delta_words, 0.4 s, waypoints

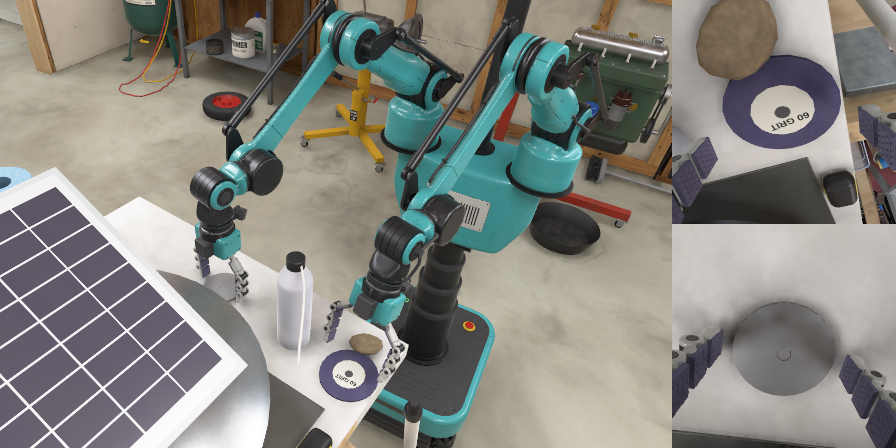R -186 835 790, 0 100 0, 79 0 -61, 100. L 91 807 591, -22 94 -25, 76 0 -65, 116. Camera 1809, 4 63 77, 100 -7 0

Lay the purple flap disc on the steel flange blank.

R left 1 up 21 away 4 tipaway 0 L left 5 down 18 near 6 tipaway 0
